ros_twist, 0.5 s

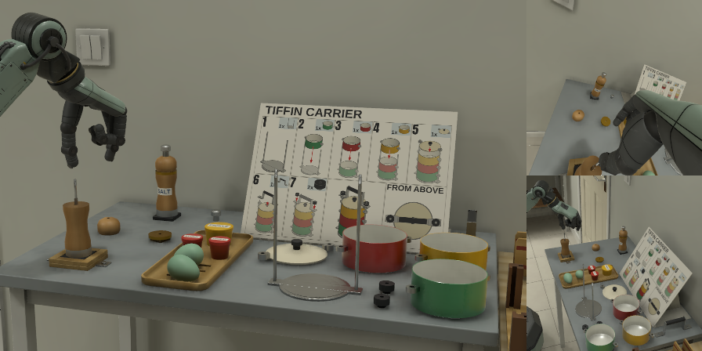R 489 -228 201, 8 13 -99, 86 -50 1, 38, tips 19 16 149, 20 95 150, 8 53 89, -13 48 80. Camera -801 -901 489, 94 25 -22, 26 -97 1

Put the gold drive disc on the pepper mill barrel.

twist: {linear: {x: 0.188, y: -0.106, z: -0.063}, angular: {x: 0.03, y: -0.03, z: 0.01}}
gripper: {position: 0.039}
thumb: {thumb_x: 0.000, thumb_y: 0.000, thumb_z: 0.000}
index: {index_x: 0.000, index_y: 0.000, index_z: 0.000}
middle: {middle_x: 0.000, middle_y: 0.000, middle_z: 0.000}
ring: {ring_x: 0.000, ring_y: 0.000, ring_z: 0.000}
